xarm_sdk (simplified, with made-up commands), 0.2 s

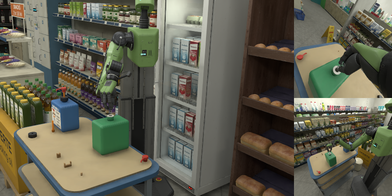R 562 -317 246, 11 2 -99, 78 -63 8, 8, tips 16 34 124, 24 55 126, 6 58 125, -10 43 56. Base. Camera 2187 -602 801, -92 27 -29, 28 96 2
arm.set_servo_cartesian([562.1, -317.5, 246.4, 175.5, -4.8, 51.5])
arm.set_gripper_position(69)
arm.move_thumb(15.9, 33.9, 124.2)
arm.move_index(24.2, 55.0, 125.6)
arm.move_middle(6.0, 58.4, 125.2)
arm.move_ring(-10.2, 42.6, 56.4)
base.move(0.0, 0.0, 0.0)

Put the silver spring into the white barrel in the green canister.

arm.set_servo_cartesian([558.6, -316.6, 243.5, 171.1, -7.1, 52.9])
arm.set_gripper_position(0)
arm.move_thumb(15.5, 42.3, 121.9)
arm.move_index(22.5, 51.4, 124.4)
arm.move_middle(5.9, 52.7, 122.6)
arm.move_ring(-10.2, 42.6, 56.3)
